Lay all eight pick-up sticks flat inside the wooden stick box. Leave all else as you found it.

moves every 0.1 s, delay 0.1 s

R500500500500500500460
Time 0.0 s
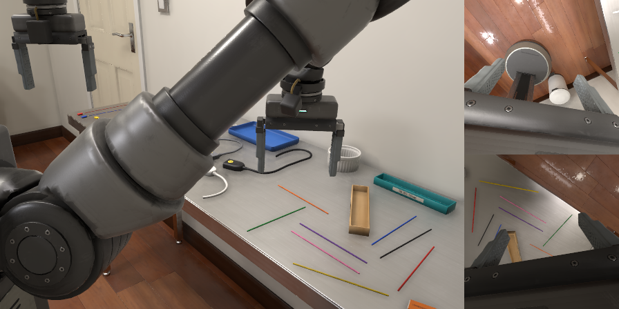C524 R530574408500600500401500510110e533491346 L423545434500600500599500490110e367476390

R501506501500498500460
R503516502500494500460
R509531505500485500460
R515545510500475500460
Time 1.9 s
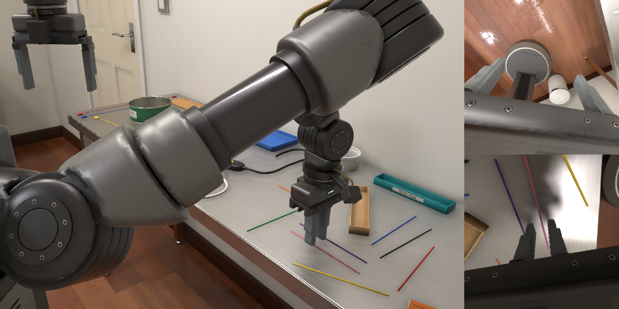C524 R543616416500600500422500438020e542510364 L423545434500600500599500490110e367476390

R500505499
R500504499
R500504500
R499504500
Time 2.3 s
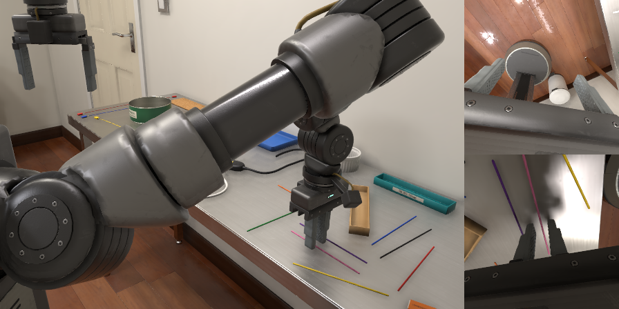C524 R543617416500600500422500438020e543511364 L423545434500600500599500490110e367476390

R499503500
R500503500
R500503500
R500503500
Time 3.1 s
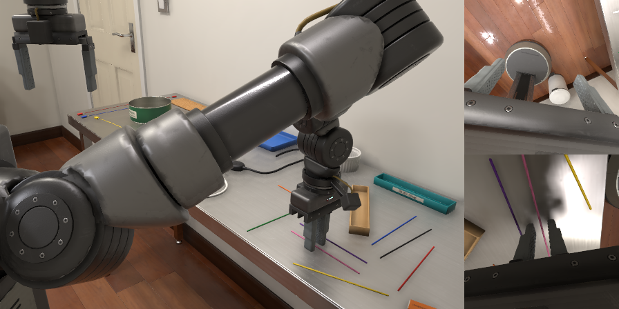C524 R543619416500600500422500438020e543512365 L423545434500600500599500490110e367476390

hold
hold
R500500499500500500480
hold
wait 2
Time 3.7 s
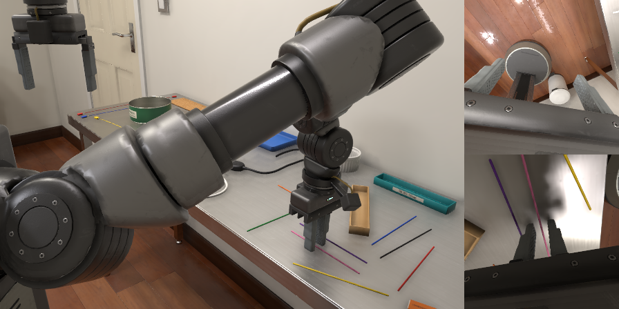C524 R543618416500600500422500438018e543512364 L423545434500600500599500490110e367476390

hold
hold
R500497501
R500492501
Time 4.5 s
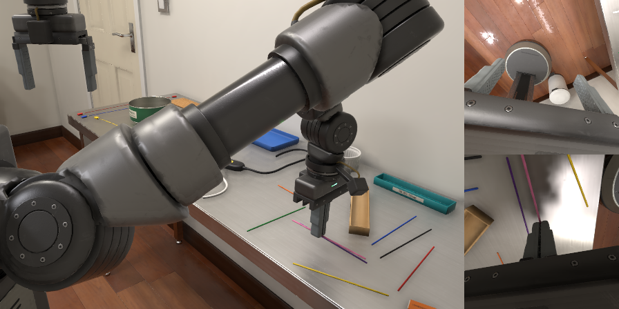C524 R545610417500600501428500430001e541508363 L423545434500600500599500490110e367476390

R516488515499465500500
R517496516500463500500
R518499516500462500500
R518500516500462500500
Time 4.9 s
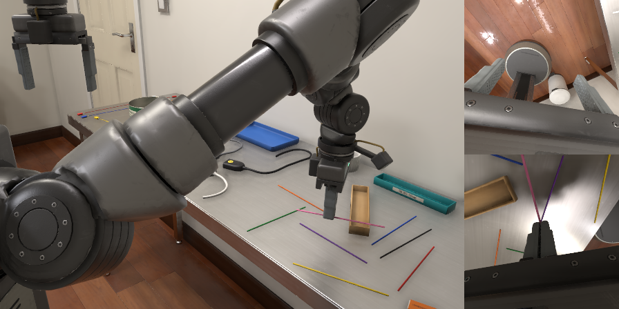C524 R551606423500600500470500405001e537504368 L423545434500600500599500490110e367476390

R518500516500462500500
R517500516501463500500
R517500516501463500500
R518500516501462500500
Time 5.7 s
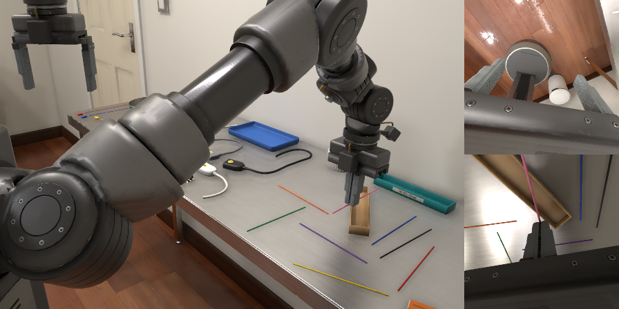C524 R566606437499600500570500429001e529509385 L423545434500600500599500490110e367476390

R516503515501466500500
R513508512501472500500
R509510508500480500500
R505508504500490500500
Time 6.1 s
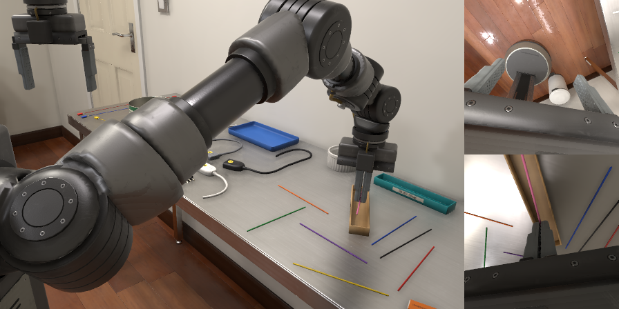C524 R572608443500600499594500467001e527515392 L423545434500600500599500490110e367476390

R501505501
R500502500501500500500
hold
hold
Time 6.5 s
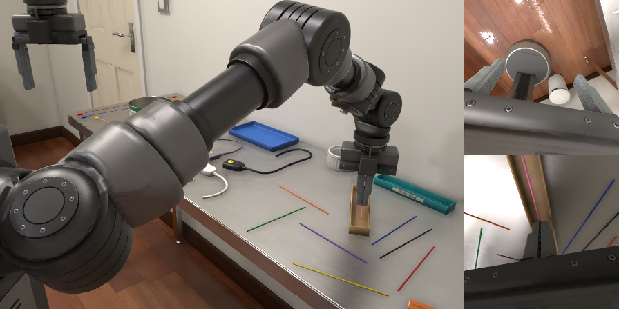C524 R573610443499600500596500472001e527518394 L423545434500600500599500490110e367476390

hold
R499507500
R498513499
R499516499
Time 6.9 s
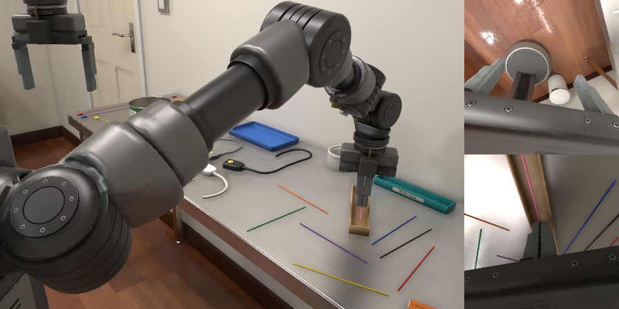C524 R573612443499600500596501472001e527518394 L423545434500600500599500490110e367476390

R500514500
R500510500
R499506500
hold
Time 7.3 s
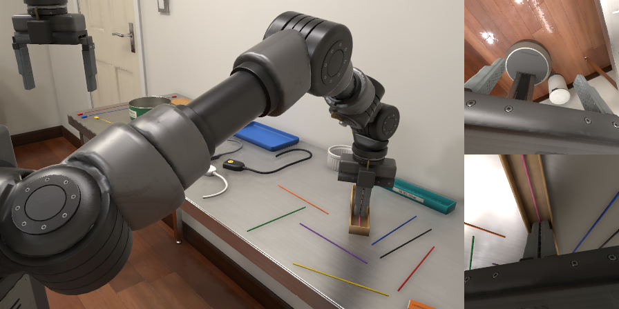C524 R573617443499600500596501472001e528521394 L423545434500600500599500490110e367476390

hold
R500500500
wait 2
R500499500500500500510
R500499500500500500508
hold
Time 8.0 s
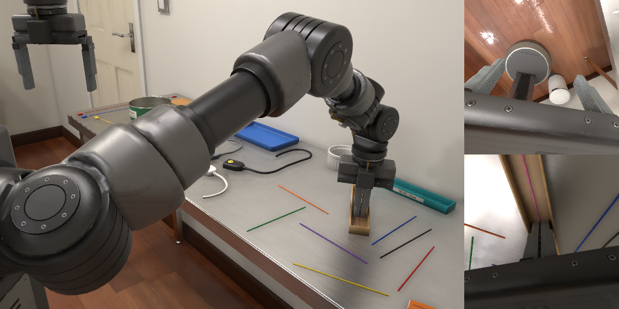C524 R573617443499600500596501472001e529522394 L423545434500600500599500490110e367476390

hold
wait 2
R499497500
R500492500
R500484500
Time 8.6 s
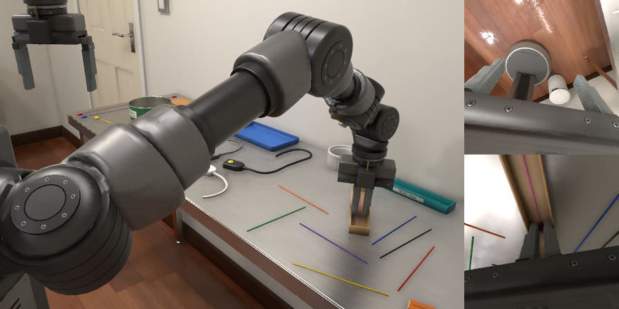C524 R572617443499600500596501472009e528522394 L423545434500600500599500490110e367476390

R501475499500501500500
R504476493500507500500
R510484484500516500500
R516494475499525500500
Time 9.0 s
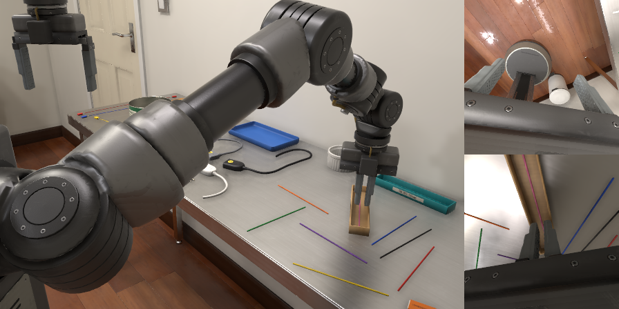C524 R573609442499600500595501468009e528517392 L423545434500600500599500490110e367476390

R521499469499531500500
R521503470500531500500
R517505475500526500500
R511506484499517500500
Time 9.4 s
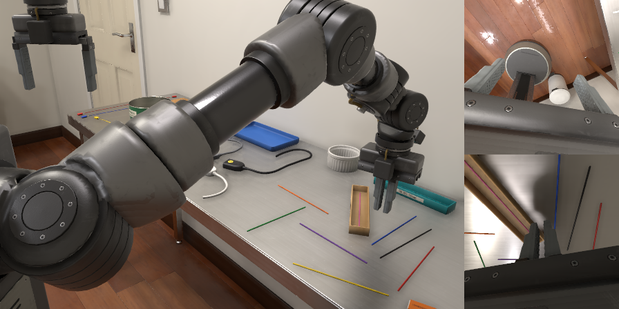C524 R581608431499600500575501434009e533515384 L423545434500600500599500490110e367476390

R505505493499508499500
R501503498
R499501500500500500500
hold
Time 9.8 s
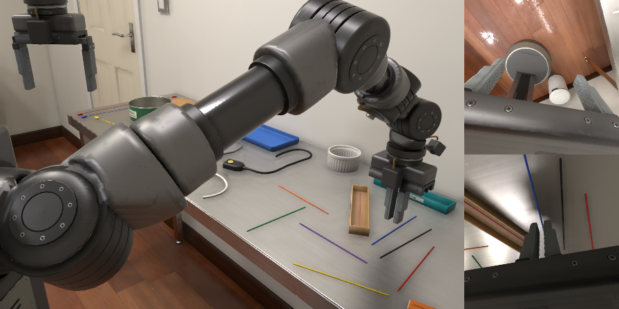C524 R584610427500600500563500423009e536516382 L423545434500600500599500490110e367476390

hold
hold
R499507500500500500511
R499515500
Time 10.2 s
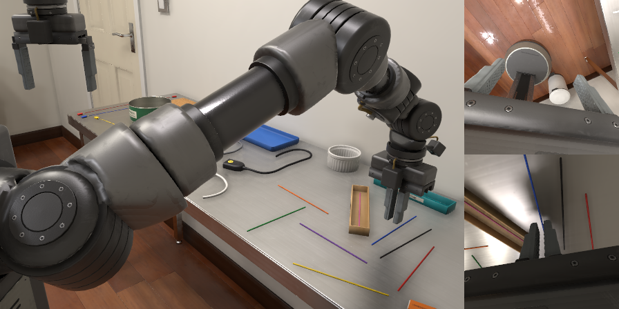C524 R584610427499600500563500423009e536517382 L423545434500600500599500490110e367476390

R500519499
R501517500
R500512500
R499507500
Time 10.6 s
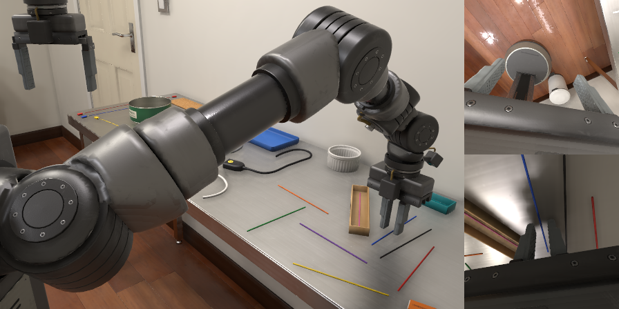C524 R584617427499600499563500423020e537521383 L423545434500600500599500490110e367476390

hold
hold
hold
R500500500500500500480
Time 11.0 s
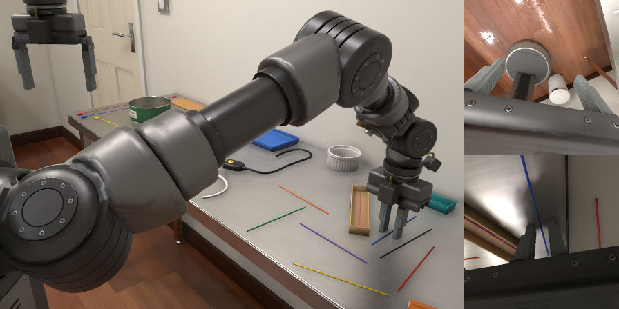C524 R584618427500600500563500423020e538521383 L423545434500600500599500490110e367476390

hold
hold
hold
R500500500
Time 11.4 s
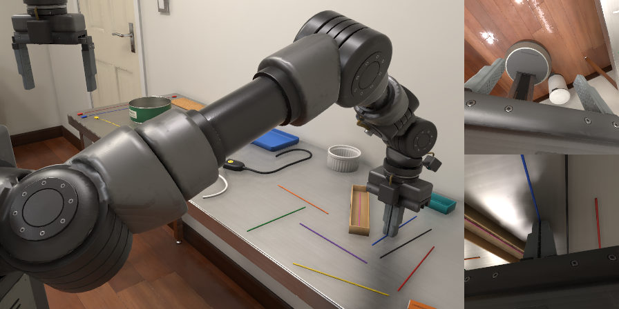C524 R584618427500600500563500423001e537521383 L423545434500600500599500490110e367476390

R500494500
R499487502500499500500
R494477509500492500500
R489471516500483500500
R482477525500473500500
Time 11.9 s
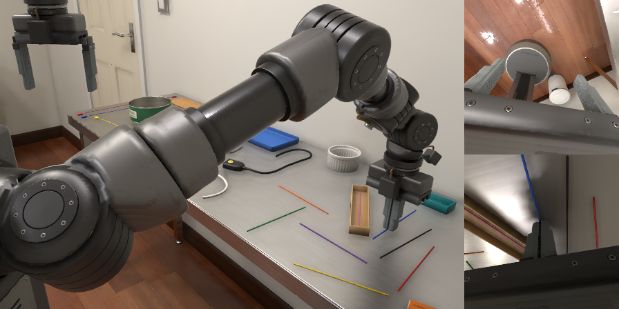C524 R582612429499600500569500428001e534517384 L423545434500600500599500490110e367476390

R478489532500467500500
R480500530500469500500
R484506524500475500500
R491506514500485500500
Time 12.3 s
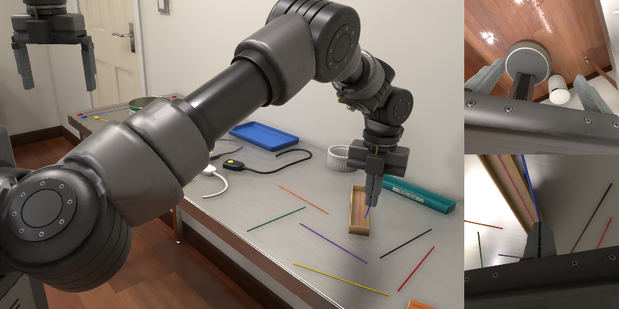C524 R575608440500600499591500459001e529516391 L423545434500600500599500490110e367476390

R496504505501494500500
R499502500
hold
hold
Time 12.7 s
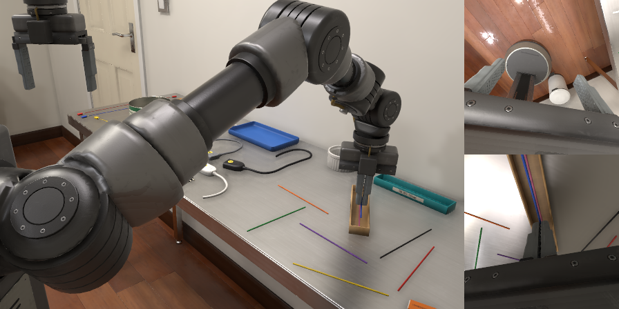C524 R573610443500600500596500472001e527517393 L423545434500600500599500490110e367476390

hold
R500506500
R500512500
R500515500
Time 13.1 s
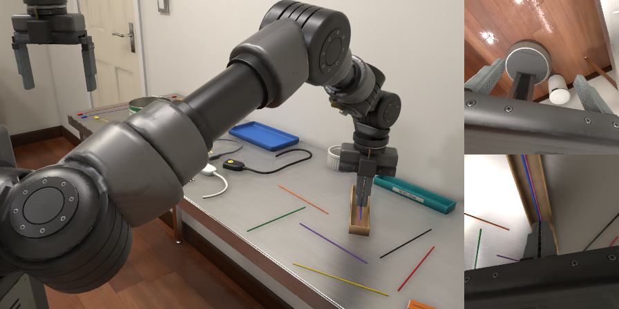C524 R573611443500600500596500472001e527518393 L423545434500600500599500490110e367476390

R500513501
R499509500
R499505500
hold
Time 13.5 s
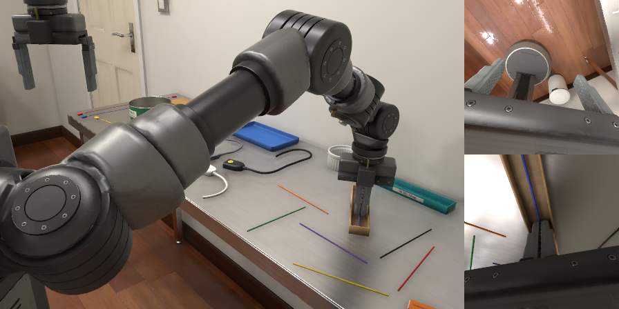C524 R573616443500600500596500472001e528521394 L423545434500600500599500490110e367476390

hold
R500500500
hold
hold
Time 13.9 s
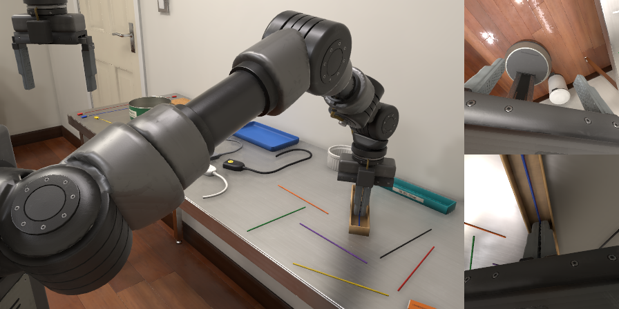C524 R573617443500600500596500472001e528521395 L423545434500600500599500490110e367476390

R500500500500500500510
R500500500500500500508
hold
hold
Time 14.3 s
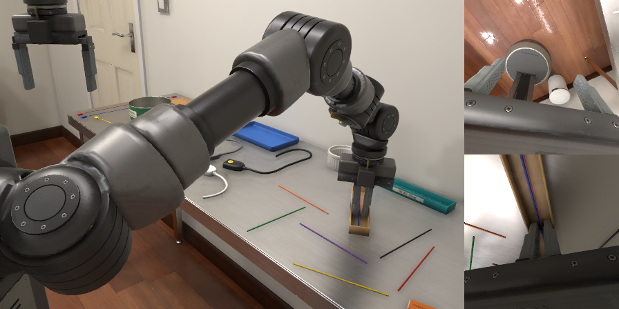C524 R573617443500600500596500472009e528521395 L423545434500600500599500490110e367476390

hold
R500495500
R500489500
R500480498500502500500
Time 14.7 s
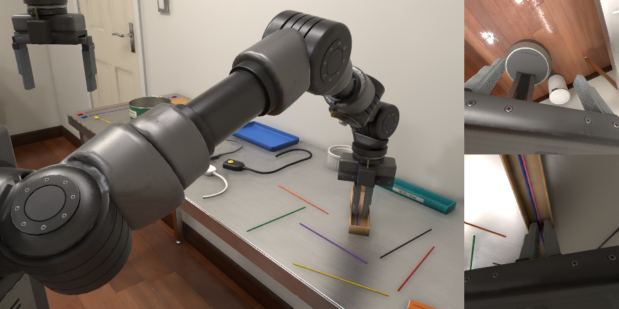C524 R573616443500600500596500472009e528521394 L423545434500600500599500490110e367476390

R502474494500504500500
R508478482500512500500
R514488467500522500500
R520497455499530500500
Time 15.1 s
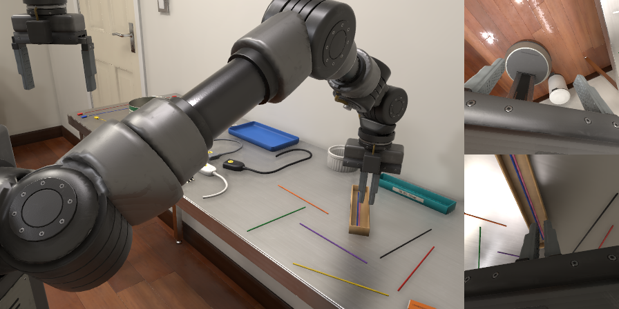C524 R575607438500600500592500460009e528515391 L423545434500600500599500490110e367476390

R523501450499534500500
R521504454500532500500
R516507463500526500500
R509508477499516500500
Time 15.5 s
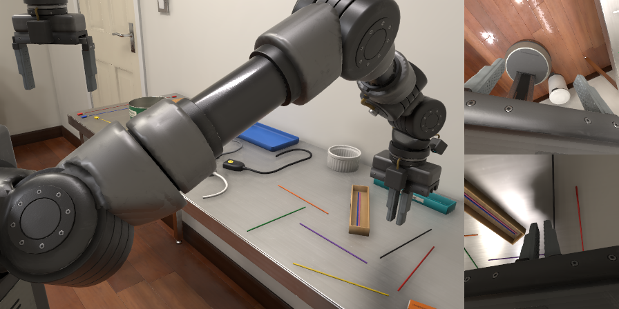C524 R584608419500600500565501424009e536511377 L423545434500600500599500490110e367476390

R504506490
R501503498500501500500
hold
R499500500
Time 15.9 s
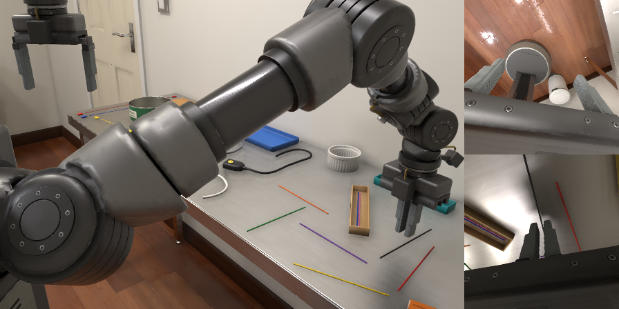C524 R585610415500600500557500418009e539512373 L423545434500600500599500490110e367476390

hold
hold
R499507501500500500511
R499515501
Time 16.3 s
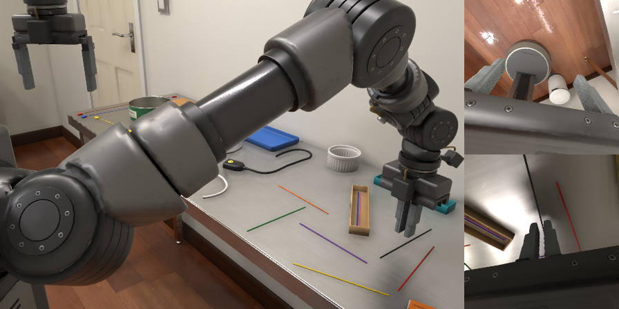C524 R585610415500600500557500418009e539512373 L423545434500600500599500490110e367476390

R500519500
R500517500
R499512500
R499507500
